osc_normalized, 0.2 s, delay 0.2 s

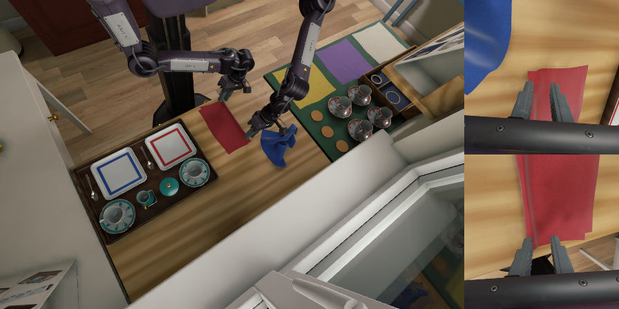R 251 72 40, 0 -37 -93, -1 -93 37, 24. L 464 75 41, -1 -42 -91, -2 -91 42, 22. Base. Camera 713 -294 886, -24 28 -93, 54 84 12

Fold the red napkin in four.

[0.017, -0.044, 0.062, 0.067, 0.008, 0.093, 0.49, -0.033, 0.027, 0.058, 0.029, -0.028, -0.100, 0.50, 0.000, 0.000, 0.000]
